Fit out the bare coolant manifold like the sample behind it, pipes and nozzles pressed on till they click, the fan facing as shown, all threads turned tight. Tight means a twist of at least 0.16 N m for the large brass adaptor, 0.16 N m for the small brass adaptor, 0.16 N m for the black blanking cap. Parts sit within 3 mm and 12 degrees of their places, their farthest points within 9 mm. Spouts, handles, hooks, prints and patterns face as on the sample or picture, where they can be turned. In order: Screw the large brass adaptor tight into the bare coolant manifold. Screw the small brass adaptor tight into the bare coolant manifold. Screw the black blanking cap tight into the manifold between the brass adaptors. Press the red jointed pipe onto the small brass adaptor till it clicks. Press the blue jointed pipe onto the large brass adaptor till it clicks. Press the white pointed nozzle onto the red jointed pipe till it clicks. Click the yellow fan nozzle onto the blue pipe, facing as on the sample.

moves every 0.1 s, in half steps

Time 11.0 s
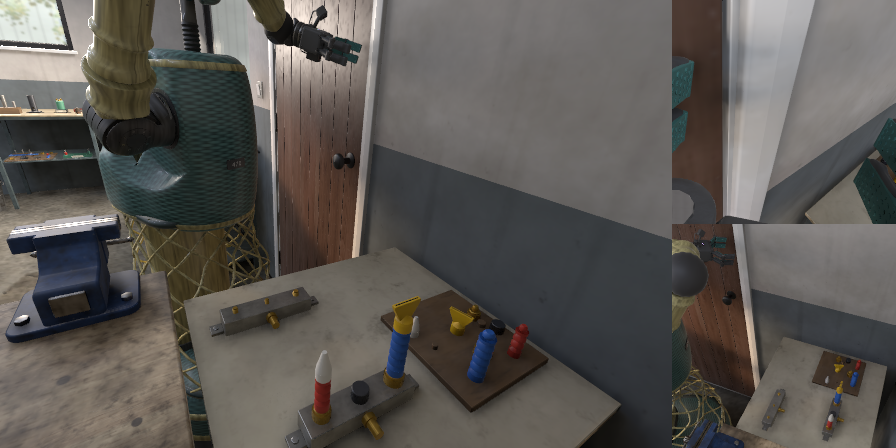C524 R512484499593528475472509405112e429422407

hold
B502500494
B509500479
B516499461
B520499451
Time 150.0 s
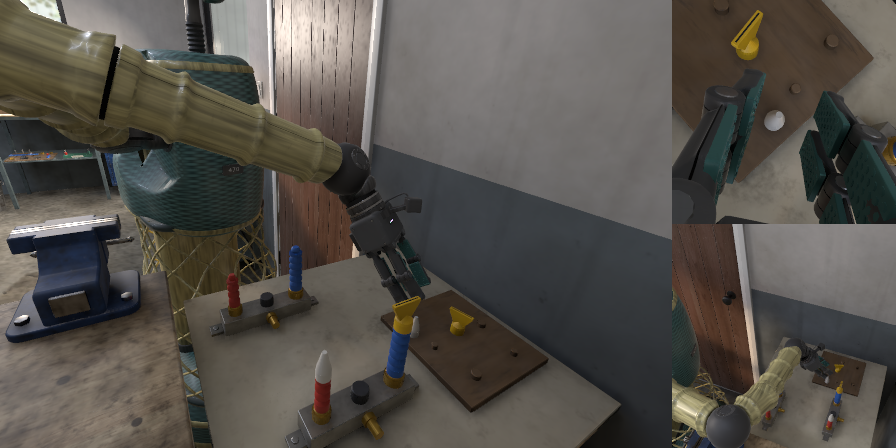C524 R537580366554580473455500411037e405491332

hold
hold
R500498503
R501500502
hold
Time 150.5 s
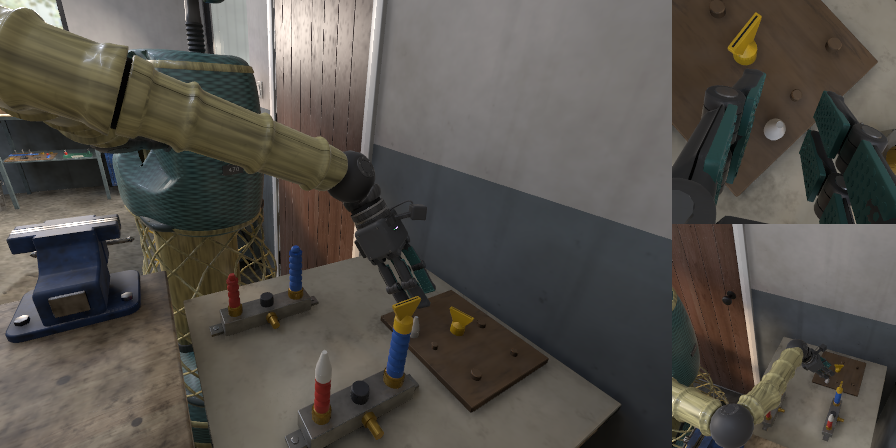C524 R539582366554579472455500411037e407492333

R502504499500500500497
R507522496
R513542494
R515550493
R512546493
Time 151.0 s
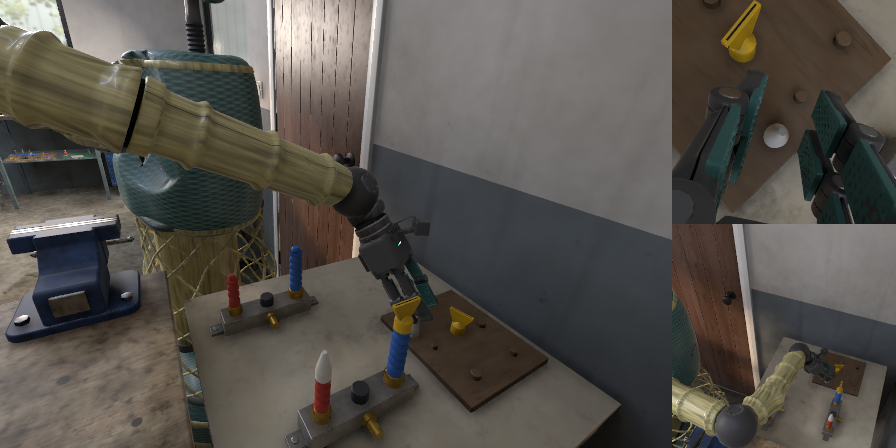C524 R541590364554580473455500411034e410497332

R508536494
R504530499
R503516500
hold
hold
hold
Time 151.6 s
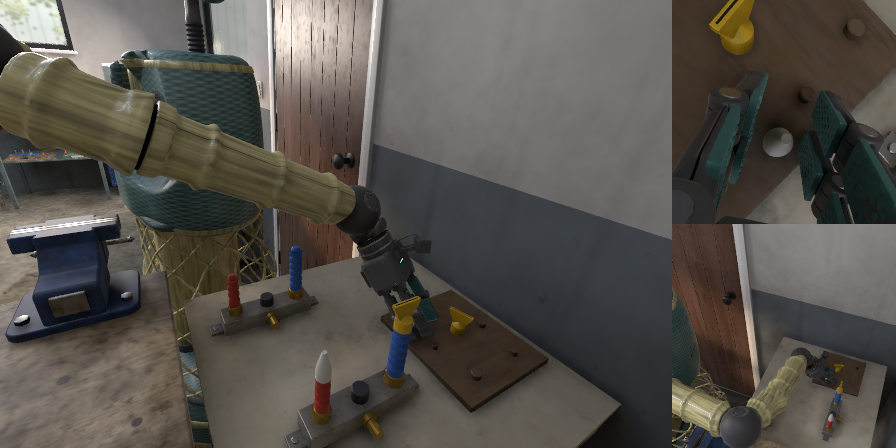C524 R542596364554579472455500411035e412501332

hold
R500500500500500500466
hold
hold
hold
hold
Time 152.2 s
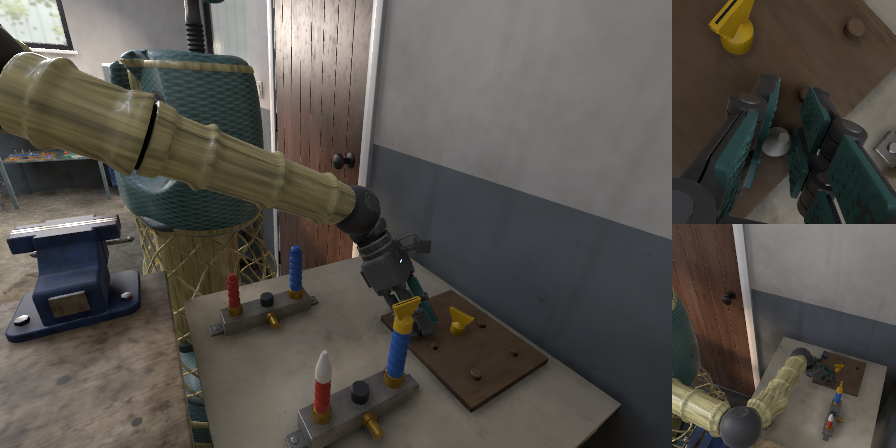C524 R542596363554579472455500411018e412501332

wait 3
R497490500
R490470498
R472458494500498500500
R444456489501494502500
R422460484503488503500
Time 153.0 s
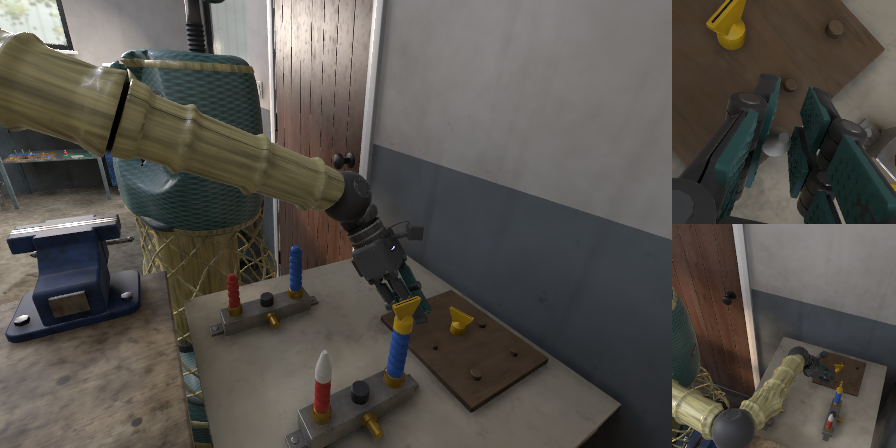C524 R538590363555579473456500410018e403496331

R408458482501478504500e385474483
R400460489502470506500e375478486
R399460497502466506500e372478492
R400460504501462504500e369482499
R399462513501460504500e372490504
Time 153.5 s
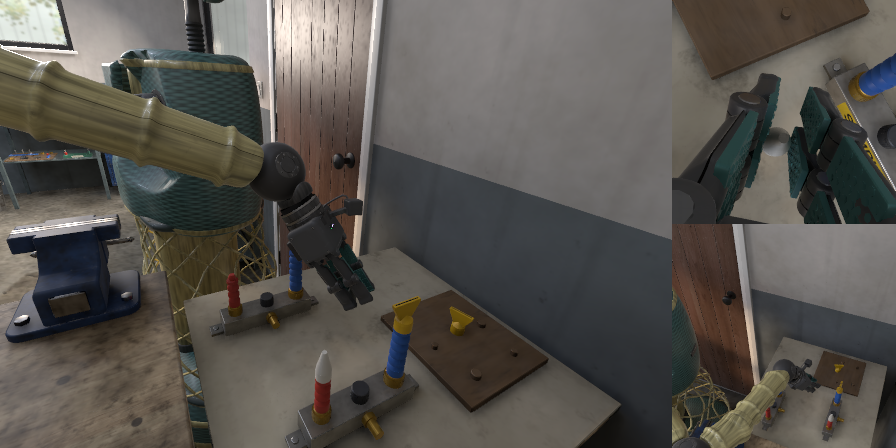C524 R509577360557582490483500401018e370490328

R400462523501460502500
R400460530502460499500
R404462535502462499500
R410468538503466497500
R417476537502472496500
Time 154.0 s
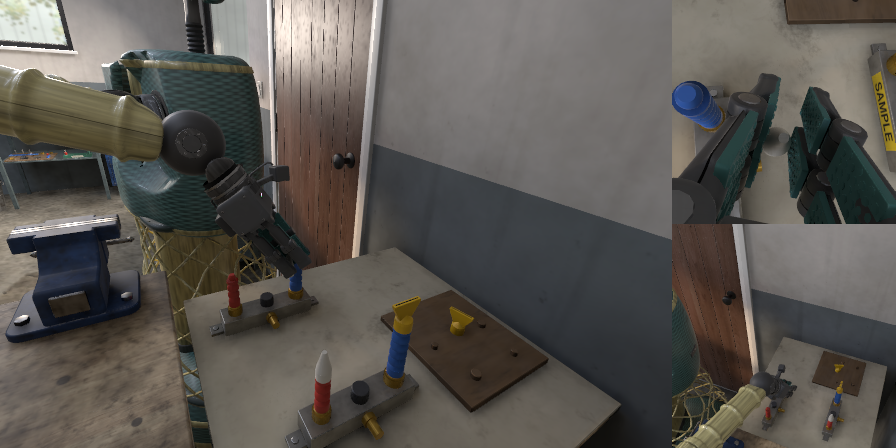C524 R483567369558581510517500402018e336493332

R423482532500478497500
R435494525502486499500
R450508515500492500500
R469512507
R487508503
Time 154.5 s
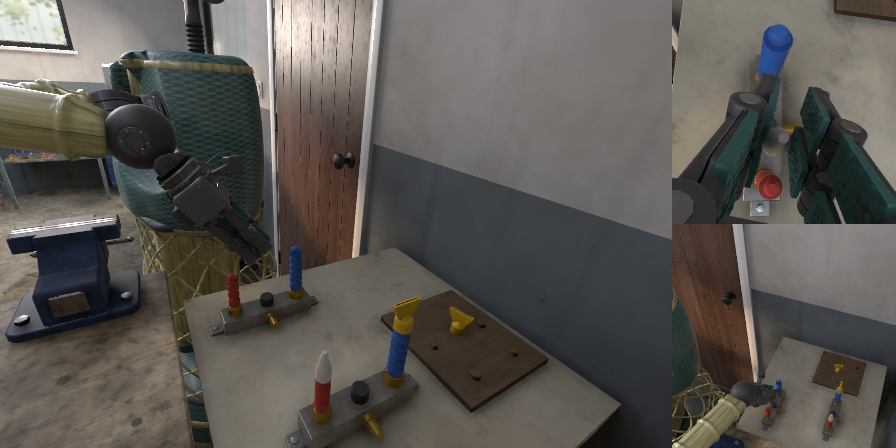C524 R467566374559579517529500404018e318501336

hold
hold
hold
R492500494
R484502487
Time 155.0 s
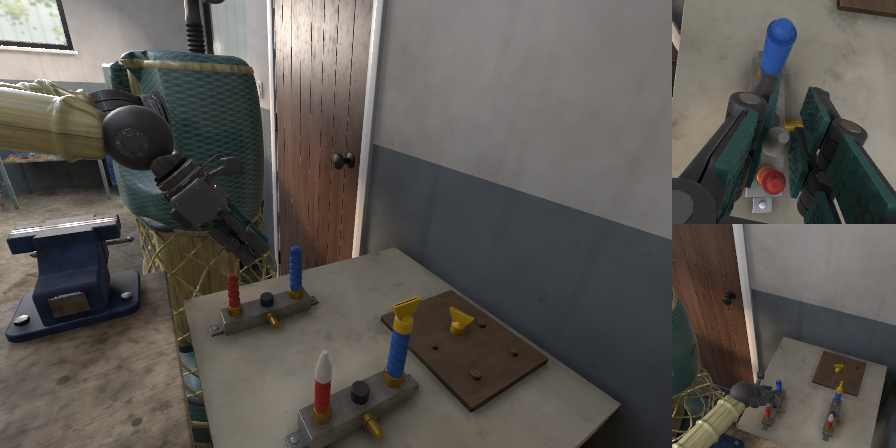C524 R466567374558579517529500404018e316502337

R480502485
R480502485
R481506487
R483510488
R489512493
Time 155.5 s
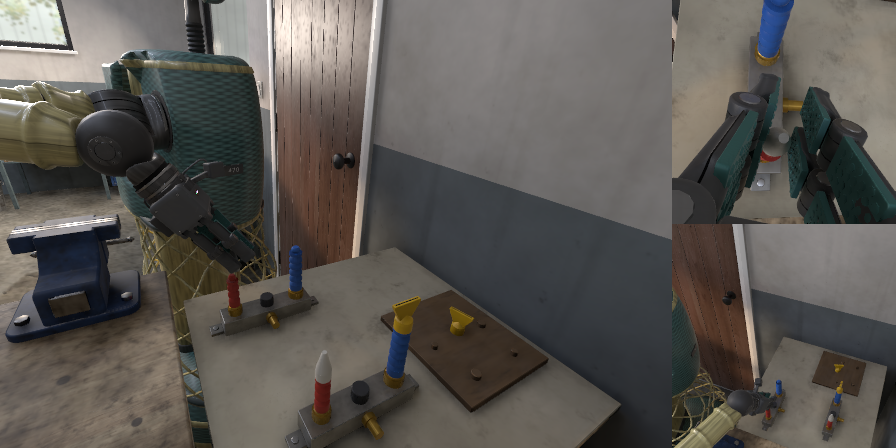C524 R461568370558579517529500404018e309507339

R497514497
R500514500
R501514502
R501518502
R501522502
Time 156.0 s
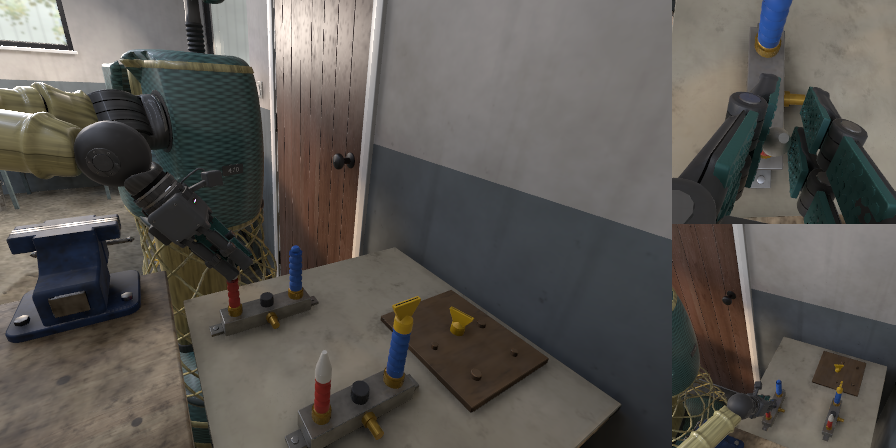C524 R460572369559579517529499404018e309508339

R501528502501500502500
R503532500
R503530500e508512494
R503532500
hold
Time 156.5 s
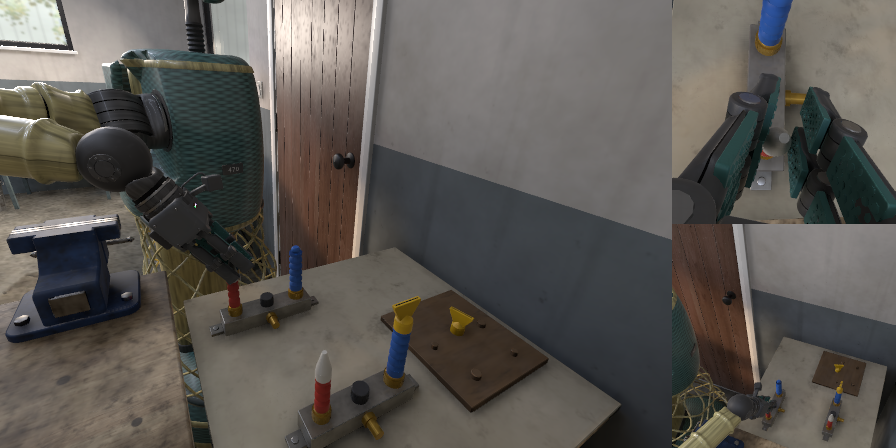C524 R460573369559579517529499404018e309509339

hold
hold
hold
R503512500
R500500500
R500498500
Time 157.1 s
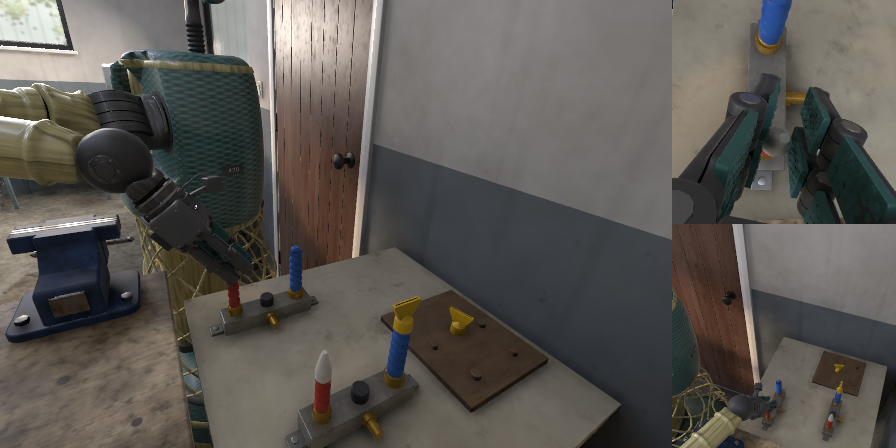C524 R460574369558579518529500404018e309510339

hold
hold
R500496500500500500520
hold
hold
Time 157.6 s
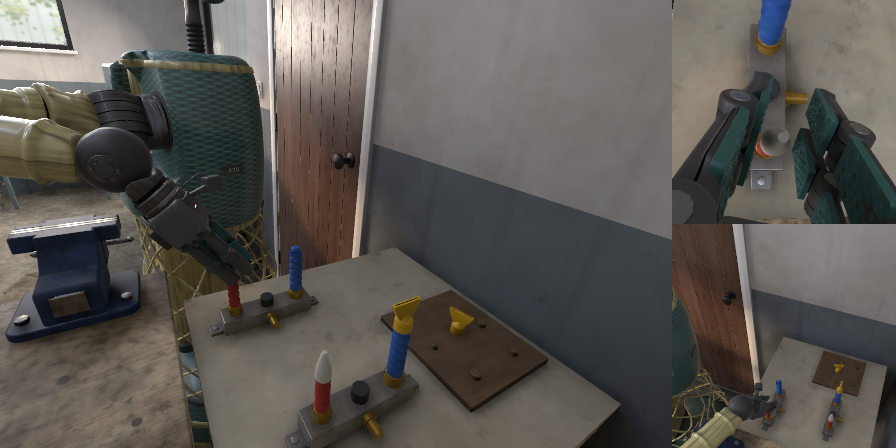C524 R460573369558579518529500404037e309509339

hold
R501490502
R501468502
R510450502
R524442504
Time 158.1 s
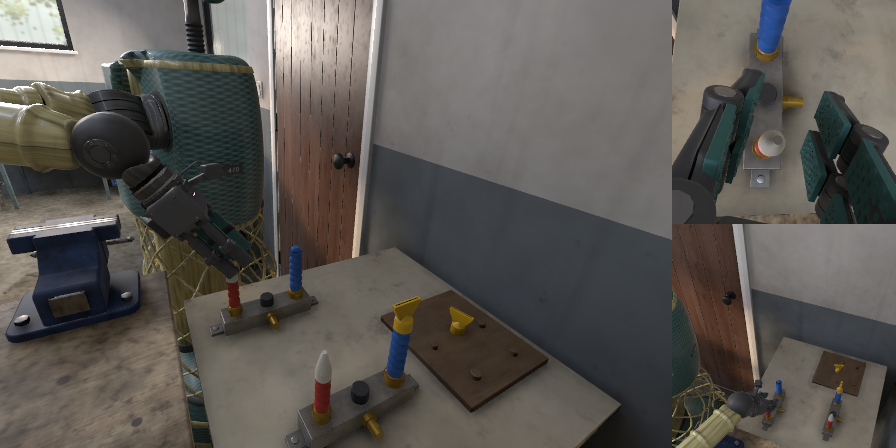C524 R461567369558579518529500404039e309507339

R551456502500504503500
R582482502501512504500
R602500504499520506500
R605506505498528507500
R603506503499534506500e638434485
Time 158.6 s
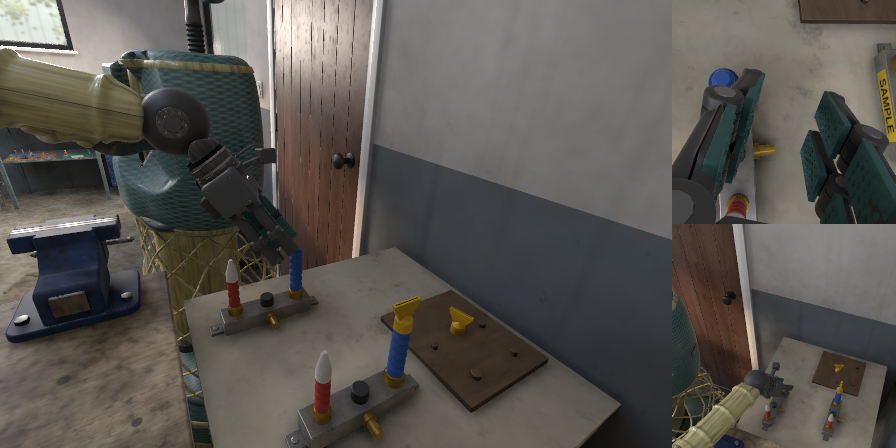C524 R479562370557582511518501402039e336489333

R602508501498538504500e640442494
R604510500498542504500e645446503
R603510503497544503500e645452510
R605508505496544501500e645462516
R603508503496546498500
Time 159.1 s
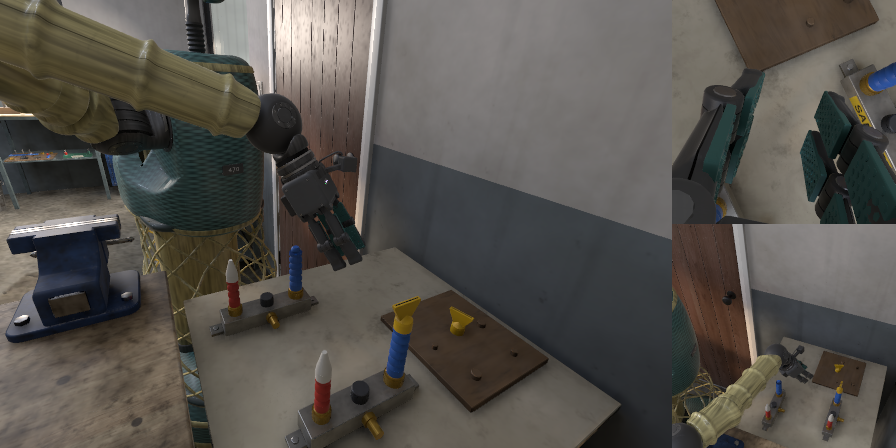C524 R507564370553584490481500402039e375476334

R602512501496546495500
R602512501495544494500
R602512501495542491500
R602512501495538491500
R601516500495534491500
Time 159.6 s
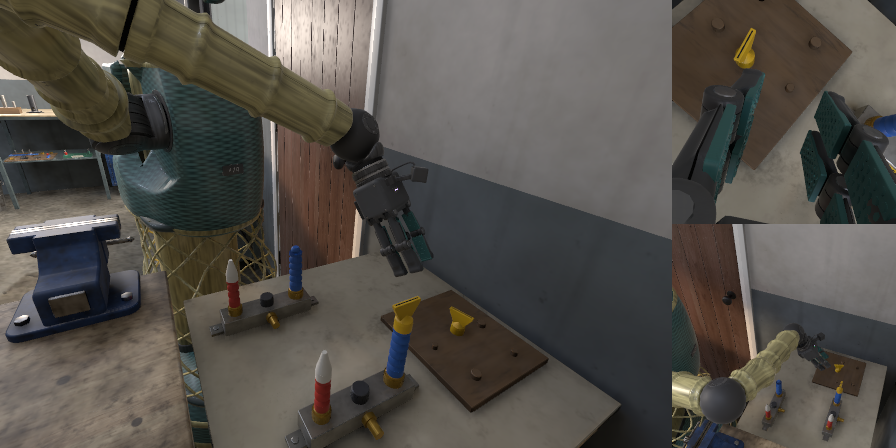C524 R538568370546581465441499419039e412473342

R599520501495530491500
R587528501495522491500
R568540498
R545548494497504497500
R523550494
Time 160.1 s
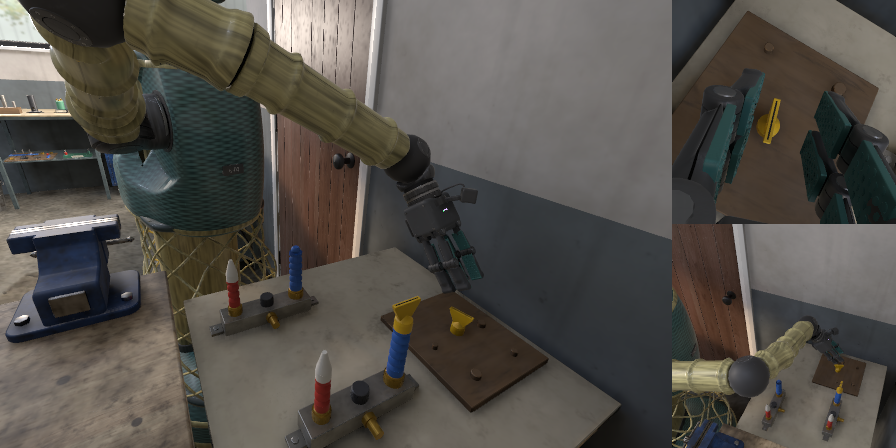C524 R559577369543578455428500430039e435480350

R509540495
R502520496
hold
hold
hold
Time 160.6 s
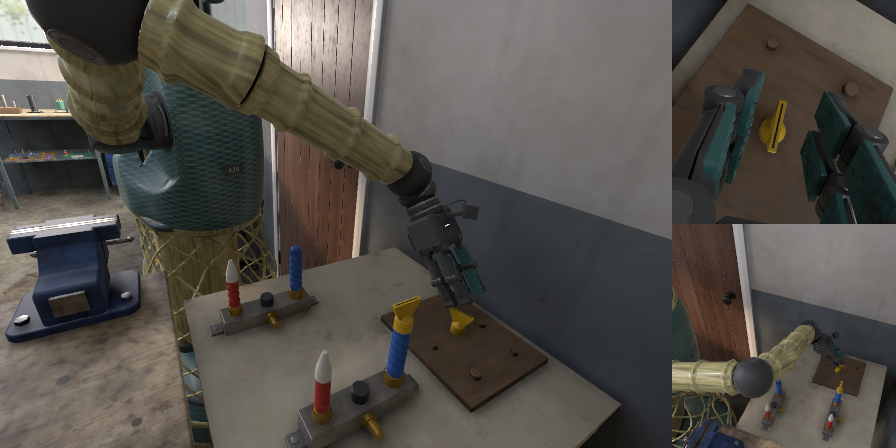C524 R560582369544578455428500430039e437484350

R505520496
R510542490
R511552488
R508548491
R503538495
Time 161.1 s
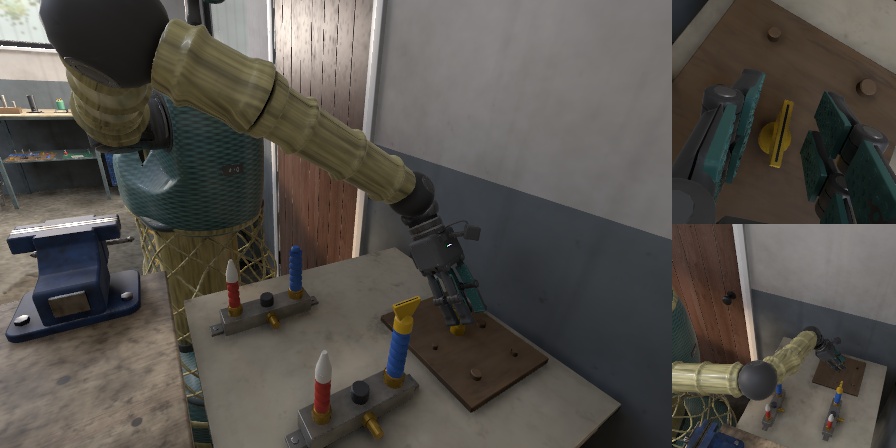C524 R563592367544578455428500430039e440490349

R503526497
R502514499
R500504500
hold
hold
hold
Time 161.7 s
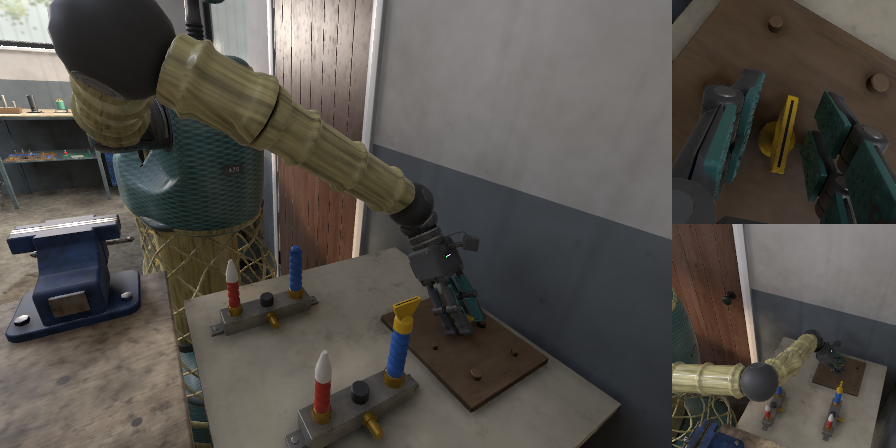C524 R563596366544578455428500430039e441493349

hold
R500500500500500500462
hold
hold
hold
hold
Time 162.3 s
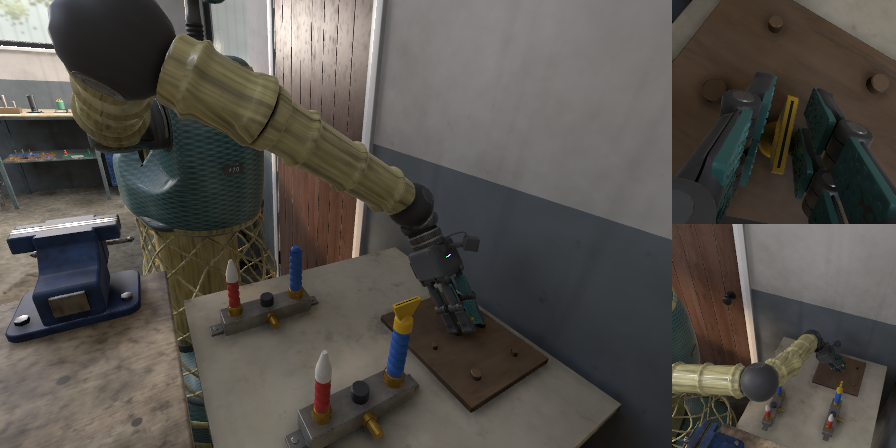C524 R563596366544578455428500430024e441493349

hold
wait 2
R497490503
R489472506
R473458512501498502500
R451454519503492503500
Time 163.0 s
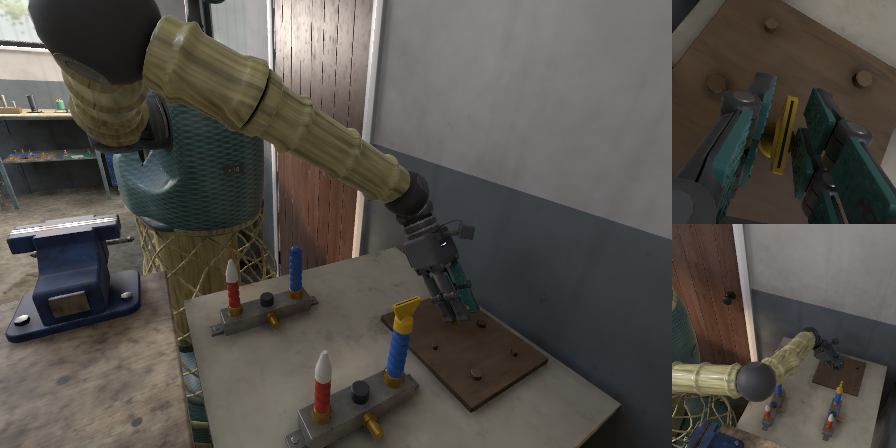C524 R559590368544578456429500429024e438489349

R432452527504478507500
R420452532505464512500
R414452534507452515500
R413452535509442514500
R413454535508436509500e379480463
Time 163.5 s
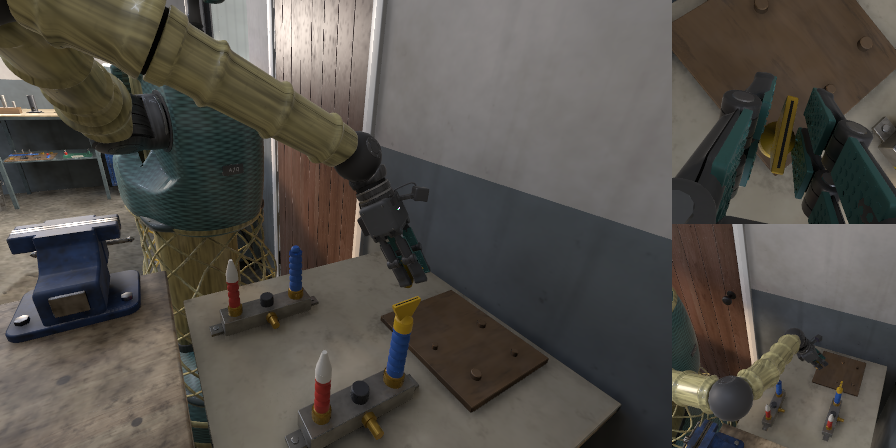C524 R536576377550584479464498407024e414476341

R413456535507434505500e376492462
R414456534506434501500e377504467
R417456534505434496500e377520467
R414460534505438493500
R415462531505444491500
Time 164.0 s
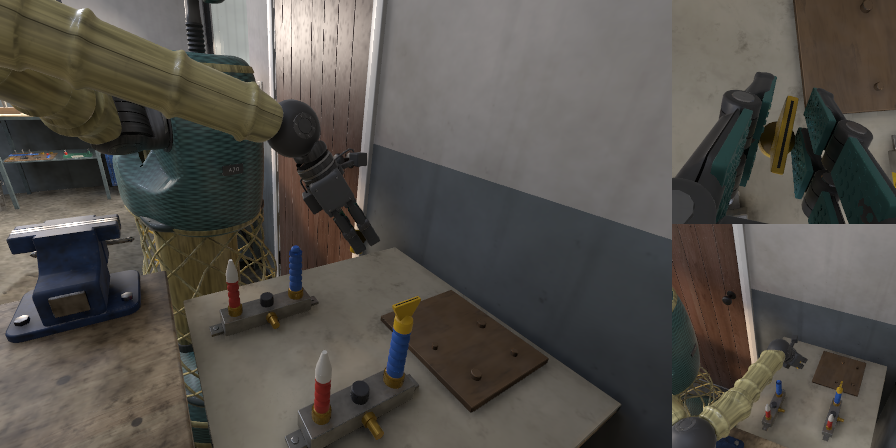C524 R513564387555583514522501403024e380479333

R418466529505452488500
R427474524504464489500
R434482518501474492500
R448494509501486494500
R464502504502494499500
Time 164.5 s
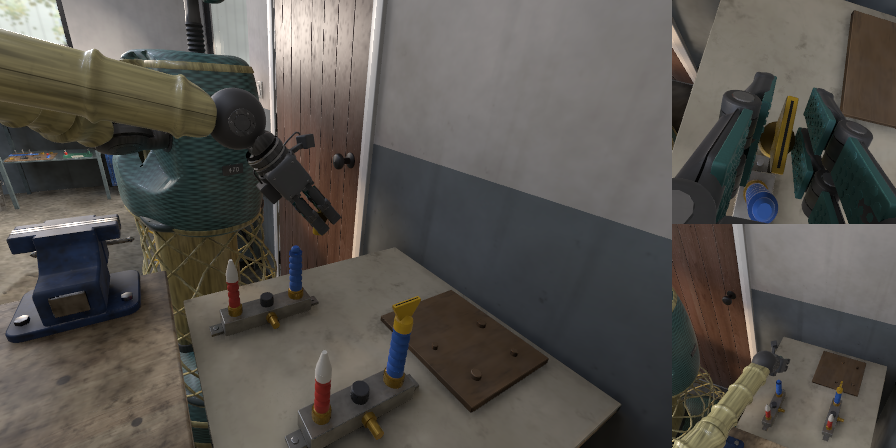C524 R495559391557577529546500411024e355489329

R483504501
R497502500
hold
hold
R490500490
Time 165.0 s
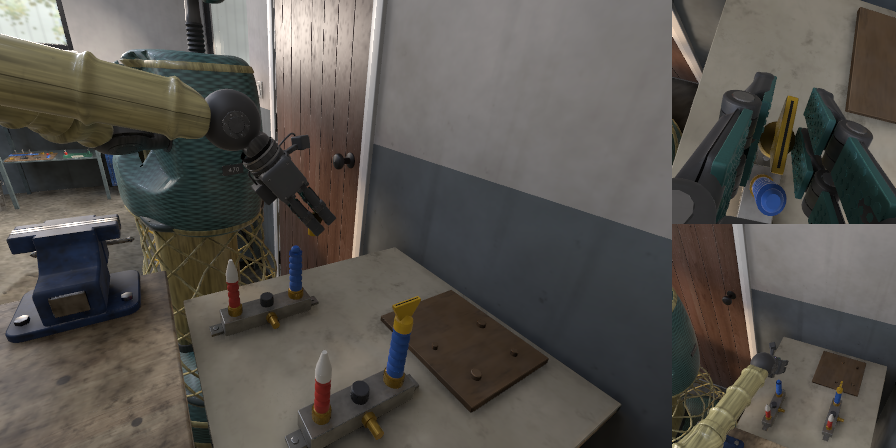C524 R494560391556578529546500411024e353490329

R480502482
R477502478
R477502478
R478504479
R479506481
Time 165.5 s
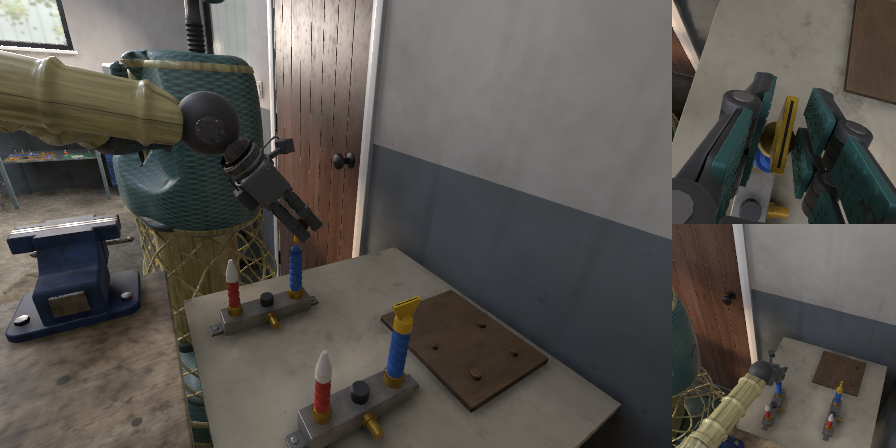C524 R487561385556577529546500411024e344494330

R485510489
R493514495
R499516498
R500516500
R501518502
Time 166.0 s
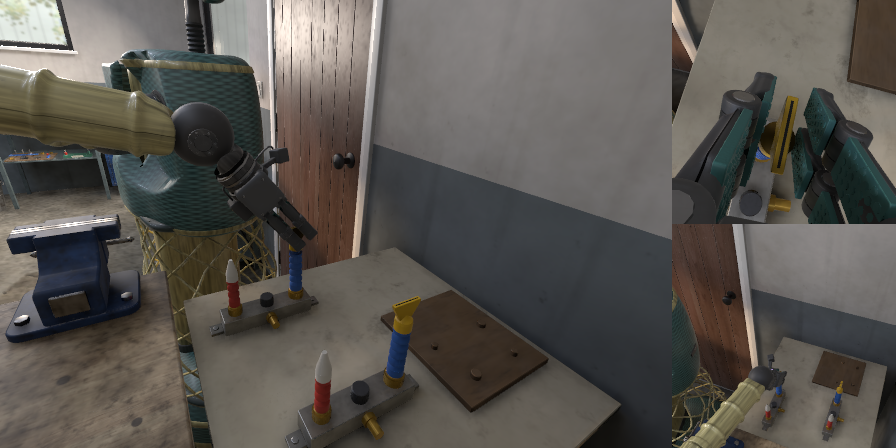C524 R486564384556577529546500411024e341496329

R501520502
R501524502
R504528502
R504526502
R504528502
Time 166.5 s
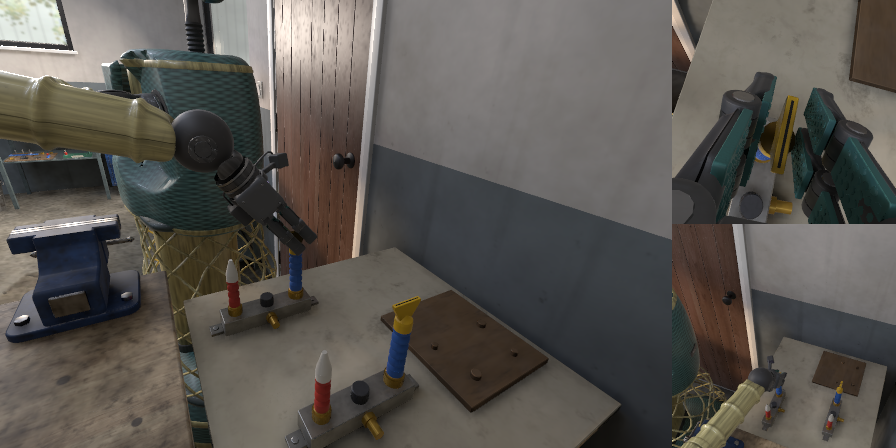C524 R486566384557577529546500411024e342497329

hold
hold
R501512502
R501500502
R501496502
hold
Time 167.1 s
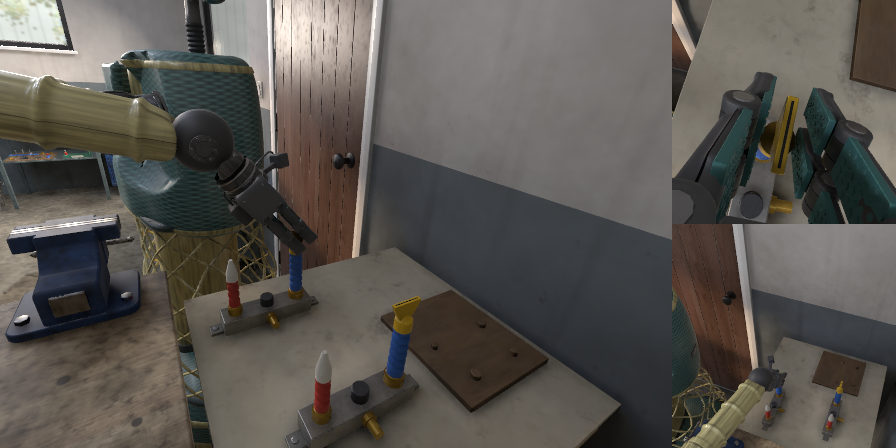C524 R486566384556578529546500411024e342497329

hold
R501496502500500500519
hold
R498496501
hold
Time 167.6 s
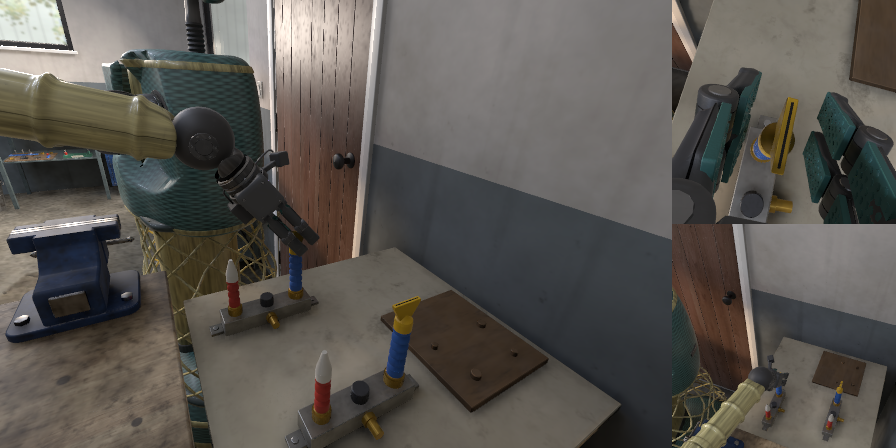C524 R486565384556578529546500411043e342497329

R498492501
R500474503
R495454504
R488438507
R482434512
